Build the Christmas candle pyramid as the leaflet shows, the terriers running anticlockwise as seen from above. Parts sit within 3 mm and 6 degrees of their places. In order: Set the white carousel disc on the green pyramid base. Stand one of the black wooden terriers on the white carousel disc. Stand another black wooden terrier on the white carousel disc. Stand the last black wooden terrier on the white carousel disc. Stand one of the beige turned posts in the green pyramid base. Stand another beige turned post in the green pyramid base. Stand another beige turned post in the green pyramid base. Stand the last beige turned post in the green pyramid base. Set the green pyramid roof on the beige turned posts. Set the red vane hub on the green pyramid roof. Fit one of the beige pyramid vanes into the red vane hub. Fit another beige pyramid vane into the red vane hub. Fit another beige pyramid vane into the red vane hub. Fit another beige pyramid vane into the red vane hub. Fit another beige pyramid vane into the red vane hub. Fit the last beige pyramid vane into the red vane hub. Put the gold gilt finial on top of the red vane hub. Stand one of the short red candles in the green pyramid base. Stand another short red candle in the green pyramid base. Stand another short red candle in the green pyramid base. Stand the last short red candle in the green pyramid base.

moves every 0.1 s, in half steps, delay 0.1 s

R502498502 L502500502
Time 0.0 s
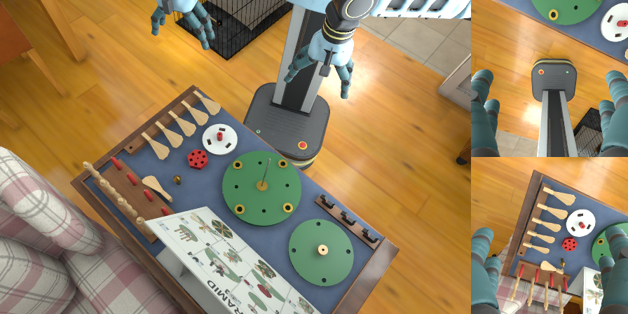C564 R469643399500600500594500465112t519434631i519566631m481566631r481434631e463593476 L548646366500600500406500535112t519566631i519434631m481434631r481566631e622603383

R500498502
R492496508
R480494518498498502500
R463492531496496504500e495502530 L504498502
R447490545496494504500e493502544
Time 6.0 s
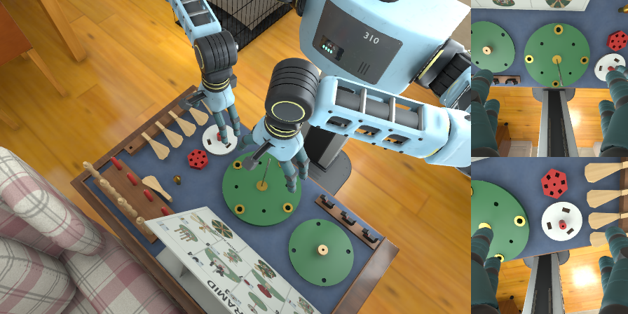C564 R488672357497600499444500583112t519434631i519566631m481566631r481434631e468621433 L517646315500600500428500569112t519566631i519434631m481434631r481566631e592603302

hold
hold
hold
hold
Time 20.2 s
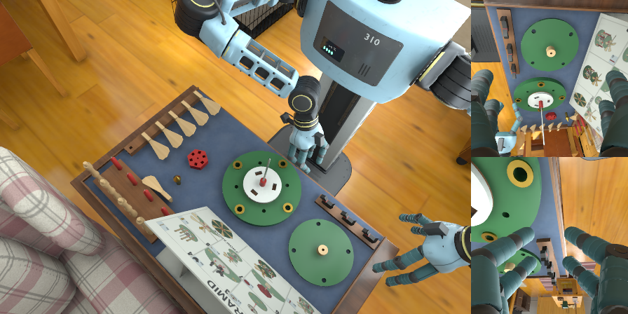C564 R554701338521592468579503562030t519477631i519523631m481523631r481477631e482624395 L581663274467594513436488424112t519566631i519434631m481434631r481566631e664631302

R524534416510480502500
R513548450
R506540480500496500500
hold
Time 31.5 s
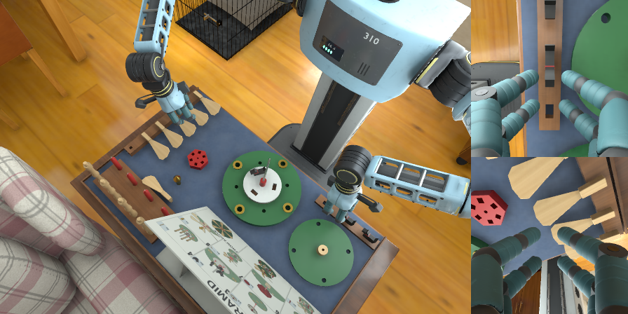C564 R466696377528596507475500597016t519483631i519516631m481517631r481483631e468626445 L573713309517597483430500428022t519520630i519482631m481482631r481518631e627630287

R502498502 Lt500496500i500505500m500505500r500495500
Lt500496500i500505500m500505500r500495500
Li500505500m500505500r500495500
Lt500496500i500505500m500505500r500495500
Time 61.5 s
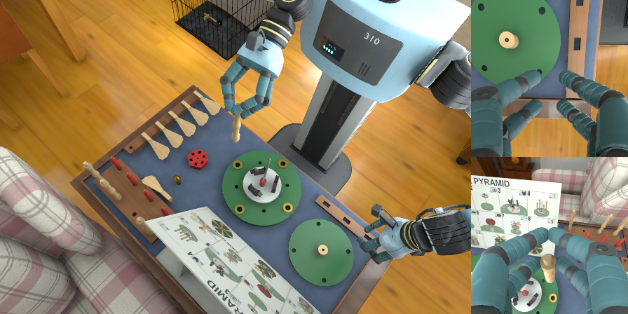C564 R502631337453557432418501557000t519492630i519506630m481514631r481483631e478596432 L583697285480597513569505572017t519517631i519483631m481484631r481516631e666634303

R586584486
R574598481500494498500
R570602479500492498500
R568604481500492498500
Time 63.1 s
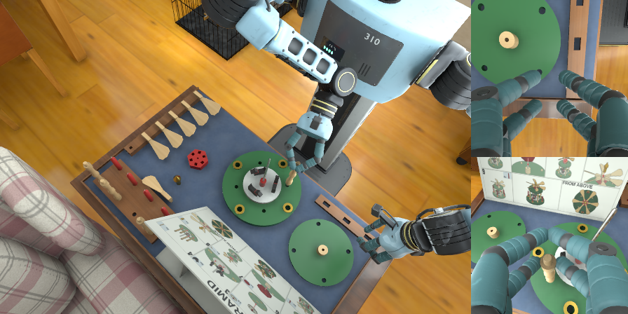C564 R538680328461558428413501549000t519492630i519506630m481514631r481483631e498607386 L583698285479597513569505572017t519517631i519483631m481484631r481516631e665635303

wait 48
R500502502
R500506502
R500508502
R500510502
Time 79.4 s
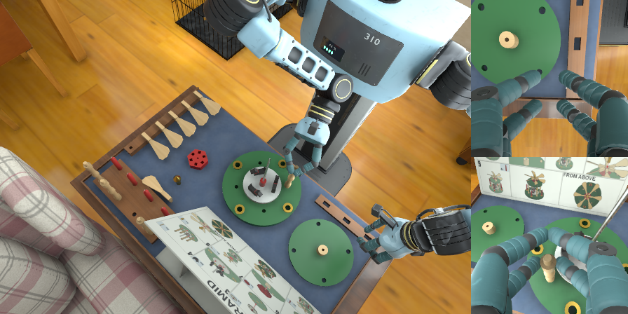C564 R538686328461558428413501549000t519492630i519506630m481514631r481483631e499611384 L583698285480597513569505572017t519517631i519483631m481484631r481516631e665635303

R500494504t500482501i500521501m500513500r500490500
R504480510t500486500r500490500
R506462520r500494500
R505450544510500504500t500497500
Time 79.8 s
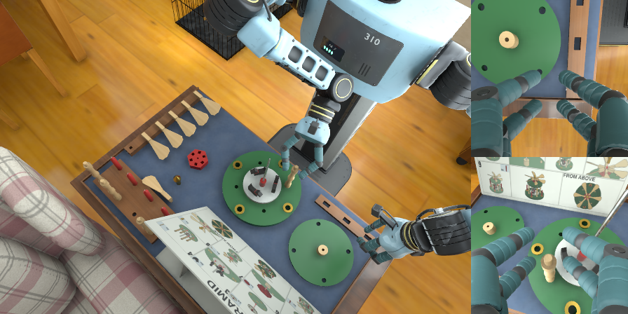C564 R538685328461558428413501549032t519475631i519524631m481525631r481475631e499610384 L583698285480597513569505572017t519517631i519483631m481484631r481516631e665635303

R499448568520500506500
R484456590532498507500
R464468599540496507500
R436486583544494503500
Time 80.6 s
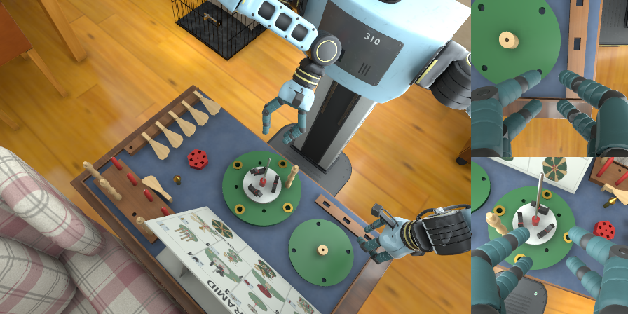C564 R525676349463579451410482539039t519472631i519527631m481527631r481472631e482602407 L583697285479597513569505572017t519517631i519483631m481484631r481516631e665635303

R414516498534478477500
R418514492525476473500
R420510486517474470500
R420506476507472466500
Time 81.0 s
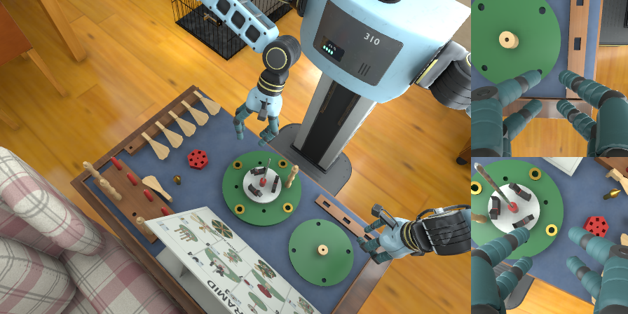C564 R510679349479592466404487524039t519472631i519527631m481527631r481472631e473609424 L583698285479597513569505572017t519517631i519483631m481484631r481516631e666635303

R417502464497472466500e481544552
R415500452483472468500e485546540
R413496440473476473500e488544524
R409492430466480479500
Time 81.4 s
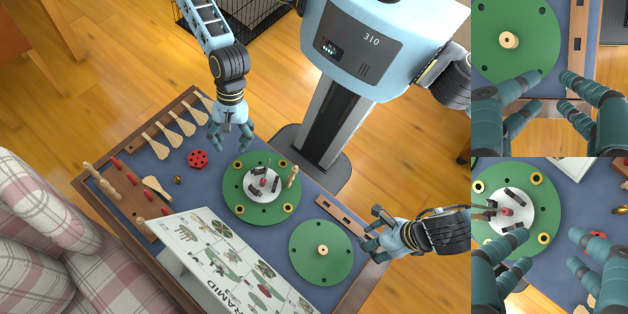C564 R496680343505594466401508507039t519472631i519527631m481527631r481472631e469617433 L583698285479597513569505572017t519517631i519483631m481484631r481516631e666635303

R406490422460486487500
R404490418458492495500
R402490418458496501500
R402490420458500507500
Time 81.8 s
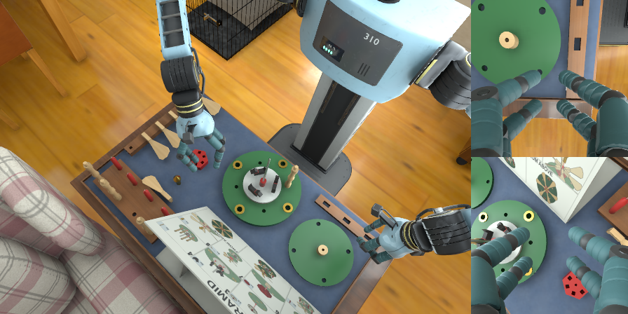C564 R480679329519583448402519494039t519472631i519527631m481527631r481472631e468625434 L583697285480597513569505572017t519517631i519483631m481484631r481516631e666635303

R400490422460504511500
R401492426462508515500
R399494428466510519500e507532452
R401500430470512521500e511528444
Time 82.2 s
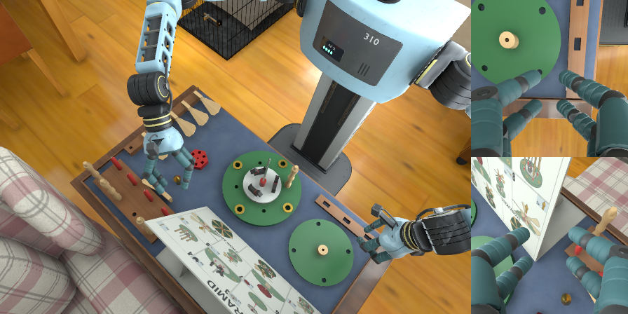C564 R462677314515569430401513492039t519472631i519527631m481527631r481472631e468632428 L583697285480597513569505572017t519517631i519483631m481484631r481516631e666635303

R409508434476512520500
R437522445482510514500
R467536457490506510500
R491530474
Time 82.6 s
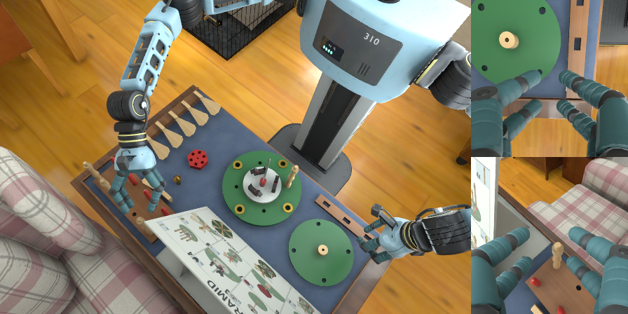C564 R445678302504559419400502497039t519472631i519527631m481527631r481472631e470638418 L583698285480597513569505572017t519517631i519483631m481484631r481516631e666634303

hold
hold
hold
hold
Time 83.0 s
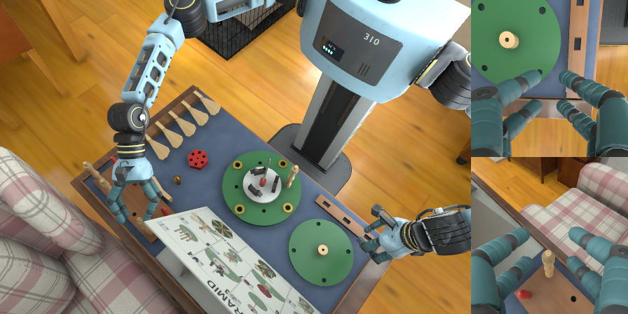C564 R443682299502558418400500498039t519472631i519527631m481527631r481472631e471641414 L583697285480597513569505572017t519517631i519483631m481484631r481516631e666634303

hold
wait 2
R504498500
hold
hold
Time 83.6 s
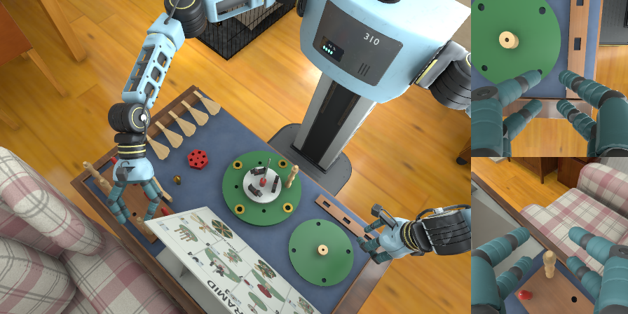C564 R443682298502558418400500498039t519472631i519527631m481527631r481472631e471641414 L583698285480597513569505572017t519517631i519483631m481484631r481516631e666634303

hold
hold
R500512498498502500500t500505500i500495500m500495500r500505500
R498524492
R500530488t500505500i500495500m500495500r500505500
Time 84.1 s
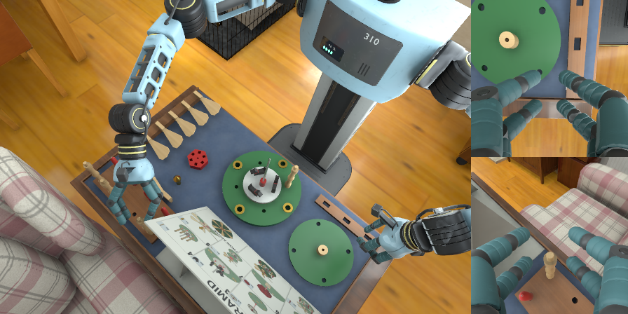C564 R444682298501557418400500498037t519473631i519527631m481527631r481473631e472641414 L583697285480597513569505572017t519517631i519483631m481484631r481516631e666634303

R500524490t500505500i500495500m500495500r500505500
R502516496t500505500i500495500m500495500r500505500
R500506500500500500500t500505500i500495500m500495500r500505500
Rt500505500i500495500m500495500r500505500
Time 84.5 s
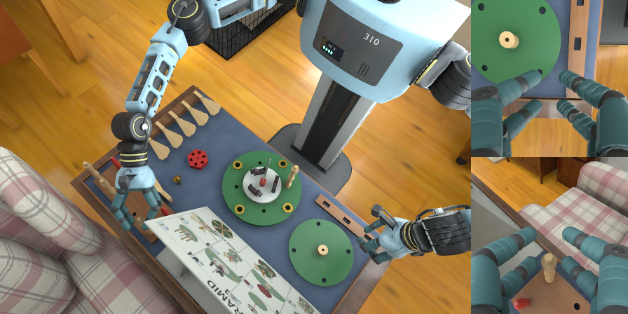C564 R443687296501557418400500499024t519480631i519520631m481520631r481480631e473644411 L583698285480597513569505572017t519517631i519483631m481484631r481516631e666634303

Rt500505500i500495500m500495500r500505500
Rt500505500i500495500m500495500r500505500
Rt500505500i500495500m500495500r500503500
Rt500505500i500495500m500501500r500500499
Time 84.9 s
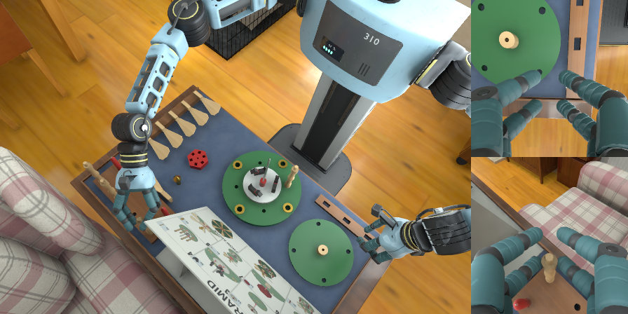C564 R443688296501557418400500499012t519486631i519514631m481516631r481484631e473644410 L583698285480597513569505572017t519517631i519483631m481484631r481516631e666634303

Rt500505500i500495500m500501500
Rt500505500i500495500
Rt500505500i500495500
Rt500502499i500496498m500494498r500504499
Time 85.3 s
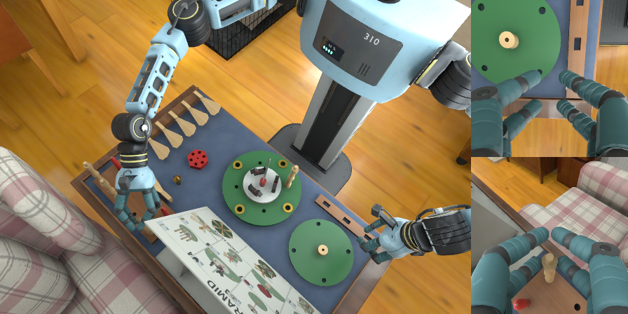C564 R443688296501557418400500499000t519493631i519509631m481516632r481484631e473644410 L583698285480597513569505572017t519517631i519483631m481484631r481516631e666634303

Rt500509495i500486492m500483493r500515494
Rt500503498i500494497m500491497r500507498
Rt500501499i500497499m500495499r500504499
Ri500498499
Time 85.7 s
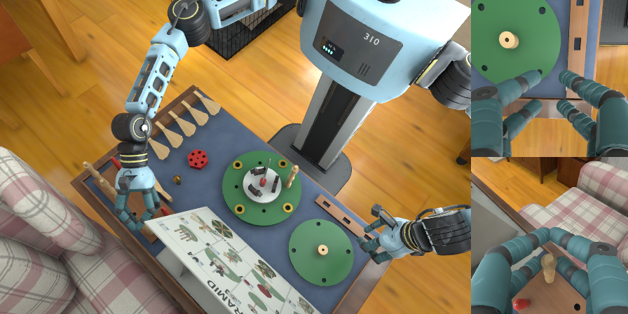C564 R443688296501557418400500499000t519495630i519506630m481514631r481485631e473644410 L583698285480597513569505572017t519517631i519483631m481484631r481516631e666634303

Rt500501499m500495498
hold
hold
hold
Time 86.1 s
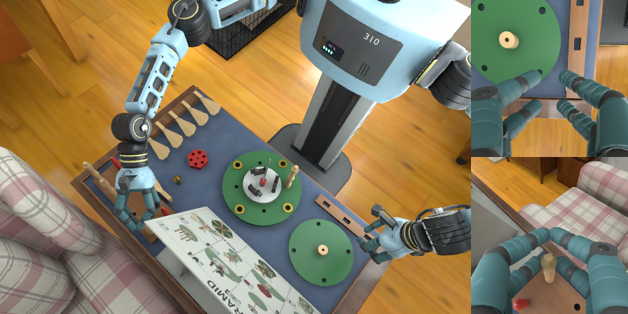C564 R443688296501557418400500499000t519494630i519507630m481514631r481484631e473644410 L583698285480597513569505572017t519517631i519483631m481484631r481516631e666634303

hold
R500498504i500497499
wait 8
R502494504
R502488504
R500480504t500502499
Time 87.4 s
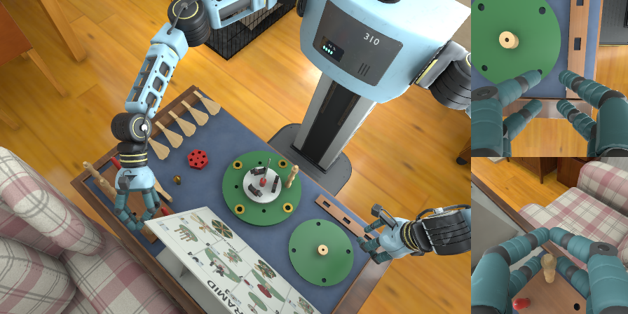C564 R443687296501557418400500499000t519493630i519507630m481514631r481484631e473644411 L583698285480597513569505572017t519517631i519483631m481484631r481516631e666634303

R502474506
R504460514500498500500
R509450532500496500500
R515450566500490500500
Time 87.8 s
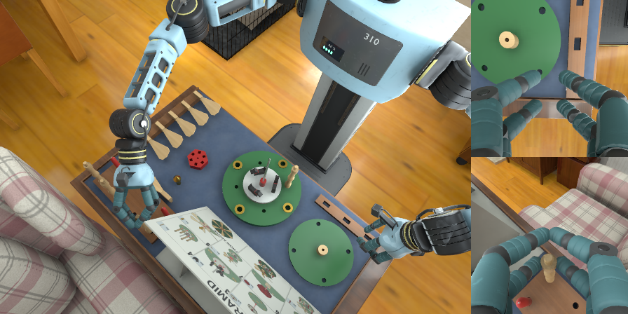C564 R443683296501557418400500498000t519494630i519507630m481514631r481484631e472642412 L583698285480597513569505572017t519517631i519483631m481484631r481516631e666634303

R526464600500484500500
R544476615500478500500
R564486615500474498500
R586492598500470498500e496496598
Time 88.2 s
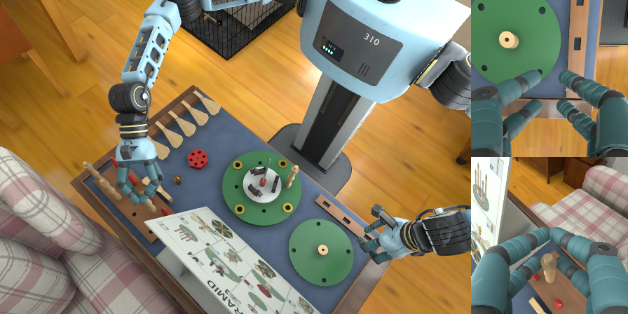C564 R447676310507557418400499491000t519494630i519507630m481514631r481484631e468638428 L583698285479597513569505572017t519517631i519483631m481484631r481516631e666634303

R602494584500470498500
R613496570500468498500
R621500562502468498500
R627500546502468500500
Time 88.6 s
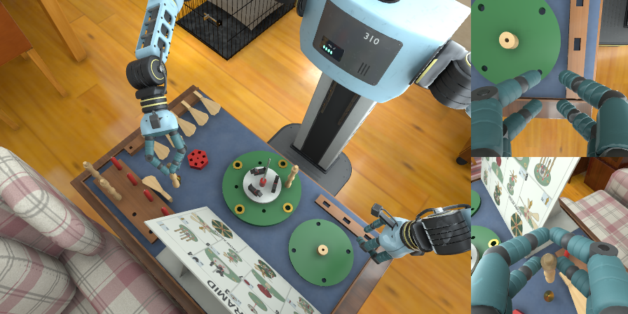C564 R464675326521557420403500475000t519494630i519507630m481514631r481484631e468637445 L583697285480597513569505572017t519517631i519483631m481484631r481516631e666634303

R629500527500470500500
R630500501500472498500
R626502482500474498500e493494462
R607514472502480498500e493498446
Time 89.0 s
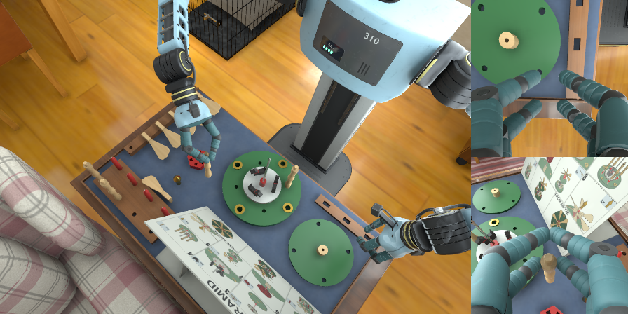C564 R486675332534557425409500458000t519494630i519507630m481514631r481484631e468638449 L583697285480597513569505572017t519517631i519483631m481484631r481516631e666634303

R583524472500486500500
R550528483500492500500
R522520494
R506512502
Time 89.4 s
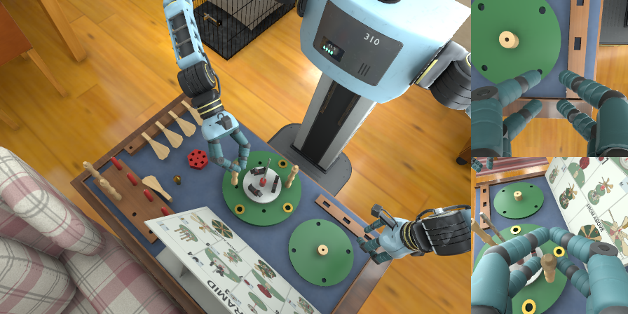C564 R502679327541557429414500449000t519494630i519507630m481514631r481484631e467638441 L583698285480597513569505572017t519517631i519483631m481484631r481516631e666635303

hold
hold
hold
R500502502
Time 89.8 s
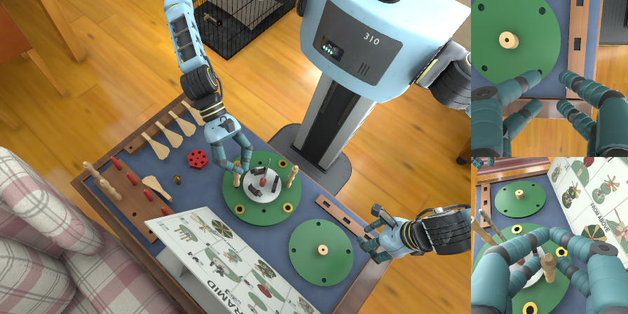C564 R503680327542557430414500449000t519494630i519507630m481514631r481484631e467638441 L583697285480597513569505572017t519517631i519483631m481484631r481516631e666635303

R500506502
R500508502
R502510502
R502510502
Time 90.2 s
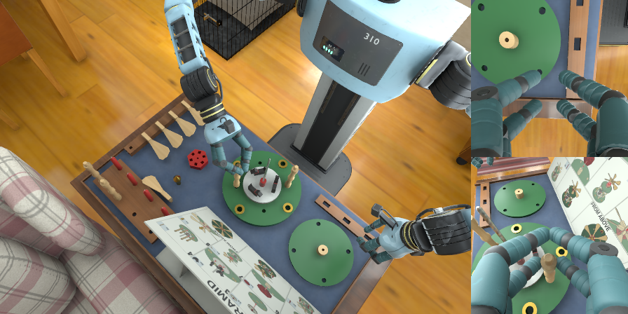C564 R503681327542557430414500449000t519494630i519507630m481514631r481484631e467639440 L583697285480597513569505572017t519517631i519483631m481484631r481516631e666635303

R502510502
R500510502
R500512502
R500516502
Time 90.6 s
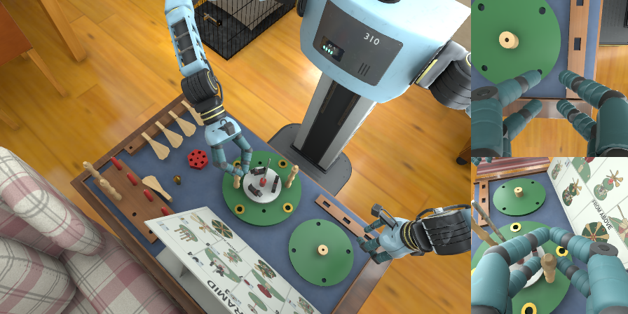C564 R503683327542557430414500449000t519494630i519507630m481514631r481484631e467640440 L583697285480597513569505572017t519517631i519483631m481484631r481516631e666635303

R502516502
hold
R502504504
hold
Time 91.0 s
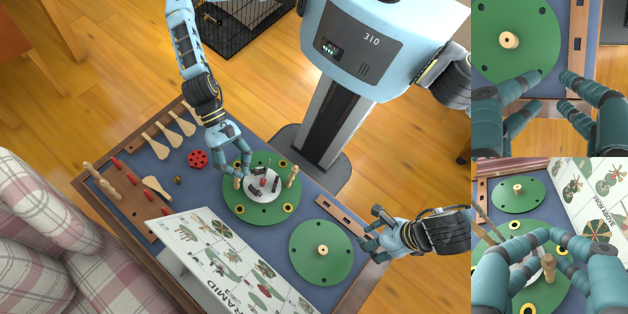C564 R503686327542557430414500449000t519494630i519507630m481514631r481484631e467641440 L583697285480597513569505572017t519517631i519483631m481484631r481516631e666635303

R500500504
R500500502
hold
Rt500496500i500503499m500500499r500501499
R500498502t500486501i500513501m500508500r500494500
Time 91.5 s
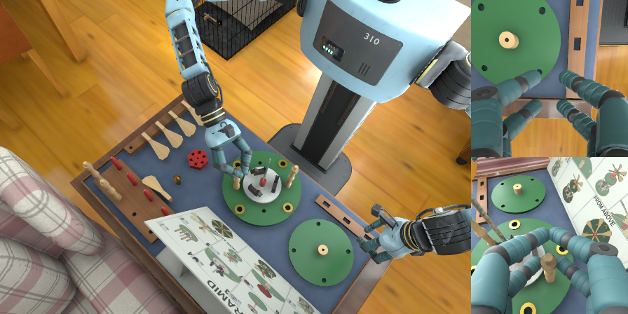C564 R503686327542557430414500449000t519494630i519507630m481514631r481484631e467641440 L583697285480597513569505572017t519517631i519483631m481484631r481516631e666635303

Rt500481501i500519501m500512500r500489500
R500494504t500484501i500517501m500511501
R496480510m500507500r500493500
R488462516
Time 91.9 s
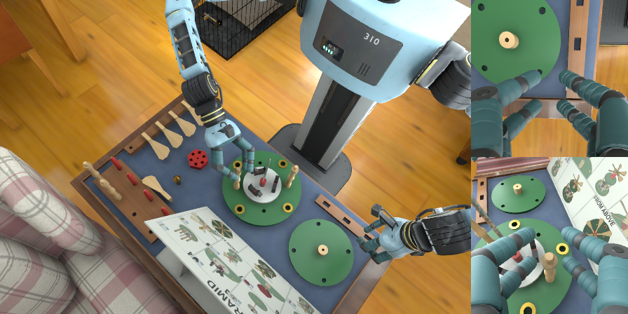C564 R503686327542557430414500449030t519476631i519523631m481524631r481476631e467641440 L583698285480597513569505572017t519517631i519483631m481484631r481516631e666635303

R464452521500506500500
R436454523502512500500
R408466522502518500500
R392480518504522500500
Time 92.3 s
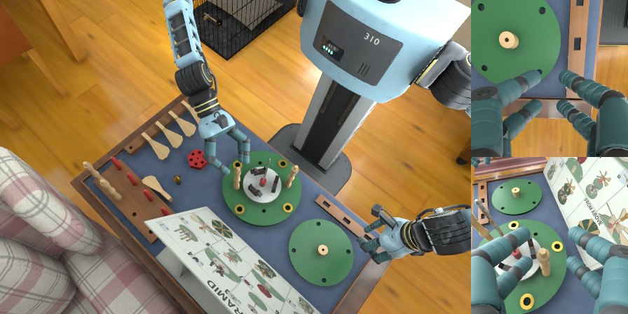C564 R497679330540558429412500452038t519473631i519527631m481527631r481473631e468638445 L583697285479597513569505572017t519517631i519483631m481484631r481516631e666635303

R382490516504526502500e502486522
R380496516504528502500
R380496514502532502500
R380498514502534502500
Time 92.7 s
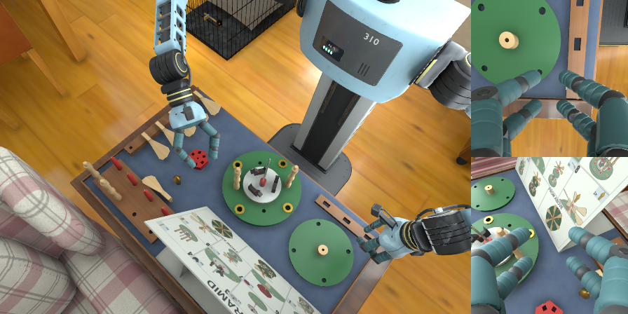C564 R477676332529559425406501465038t519473631i519527631m481527631r481473631e468637450 L583698285480597513569505572017t519517631i519483631m481484631r481516631e666635303

R380498514500534502500
R380498514500534502500
R380498514500536502500
R380498514500536502500
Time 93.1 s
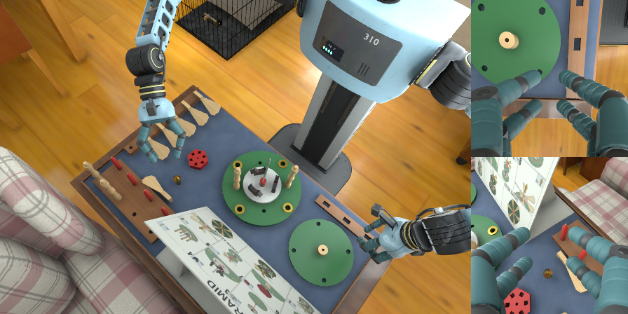C564 R455676334513560421401501484038t519473631i519527631m481527631r481473631e468636451 L583697285480597513569505572017t519517631i519483631m481484631r481516631e666635303

R380498514498534502500
R380498514496532502500
R380498512496532502500
R380500512496530502500
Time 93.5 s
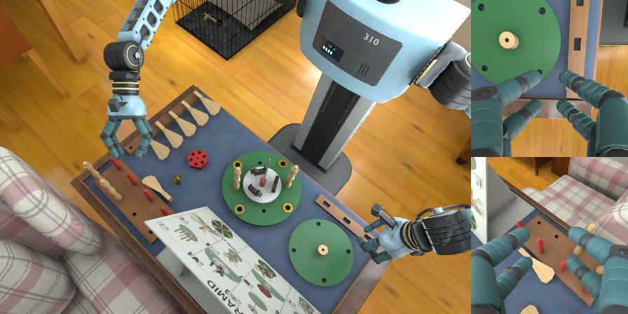C564 R433676336497559420400500504038t519473631i519527631m481527631r481473631e468637450 L583697285480597513569505572017t519517631i519483631m481484631r481516631e666635303

R384506508496526502500e495506456
R392514504496522502500
R422528494498516502500
R454538485
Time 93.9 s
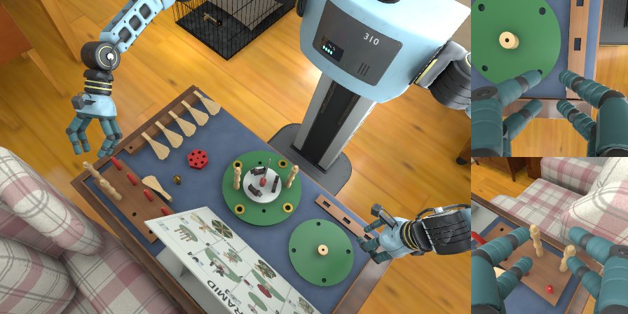C564 R412677338484558420402501520038t519473631i519527631m481527631r481473631e467638443 L583697285480597513569505572017t519517631i519483631m481484631r481516631e666635303

R482532486500506500500
R496516492
hold
hold
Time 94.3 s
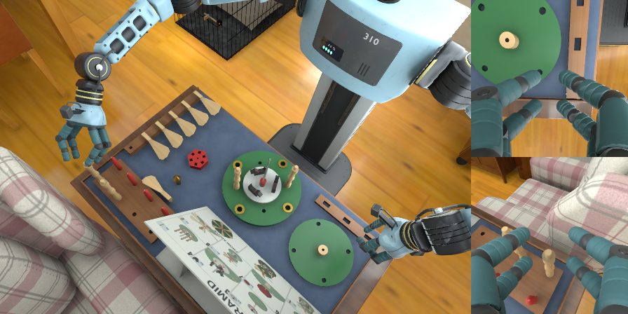C564 R406682335480557421403501525038t519473631i519527631m481527631r481473631e467641436 L583698285480597513569505572017t519517631i519483631m481484631r481516631e666635303

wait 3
R502498500
R502498500
hold
hold
